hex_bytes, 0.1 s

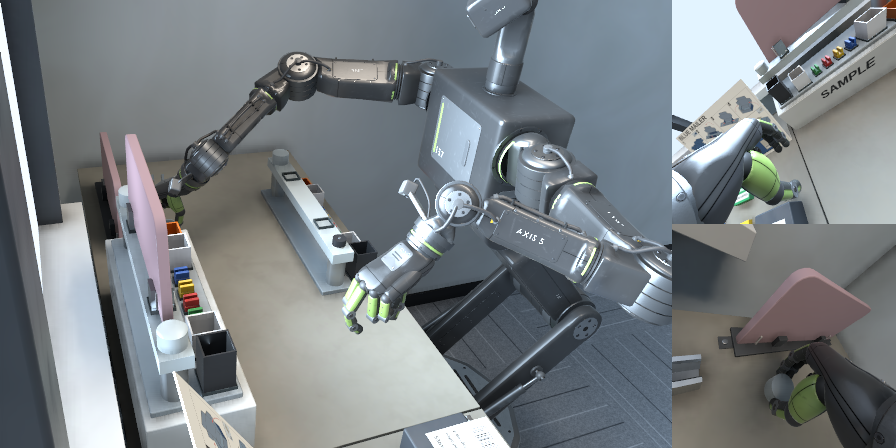R -308 841 1272, 0 100 0, -93 0 37, 34, tips 15 22 124, 24 70 126, 6 71 125, -10 40 59, -21 40 54. L 127 656 781, 1 100 -1, 89 0 45, 51, tips 15 -14 124, 24 -80 125, 6 -80 125, -10 -41 66, -21 -39 60. Base. Camera 879, 5 53 85, 99 -10 0

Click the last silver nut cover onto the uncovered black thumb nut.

7EE6EA760800800800CDF800800800800800800800800800800800800800800800800800800800800800771800800800800800800800800800800800800800800800800800800
